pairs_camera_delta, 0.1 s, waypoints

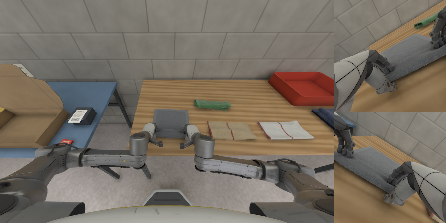R 110 153 695, -14 51 85, -1 -86 52, 36, tips 14 25 134, 25 76 135, 6 77 135, -12 77 131. L -73 146 701, 14 51 85, -1 86 -52, 36, tips 14 -25 134, 25 -77 135, 7 -77 135, -11 -77 131. Base. Head 0 49. Camera 645, 0 -66 -75

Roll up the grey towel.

R: position x=+0 y=+1 z=+2 rotation rx=+0.5 ry=+0.0 rz=+0.0 grip=-6 thumb thumb_x=+1 thumb_y=+4 thumb_z=+0 index index_x=+0 index_y=-4 index_z=+0 middle middle_x=+0 middle_y=-4 middle_z=+0 ring ring_x=+0 ring_y=-3 ring_z=+0 | L: position x=+0 y=+2 z=+4 rotation rx=-0.3 ry=+0.0 rz=+0.0 grip=-6 thumb thumb_x=+1 thumb_y=-4 thumb_z=+0 index index_x=+0 index_y=+5 index_z=+0 middle middle_x=+0 middle_y=+4 middle_z=+0 ring ring_x=+0 ring_y=+5 ring_z=+1 | base forward=+0 left=+0 turn_left=+0.0 | head pan=-0.9 tilt=-0.3
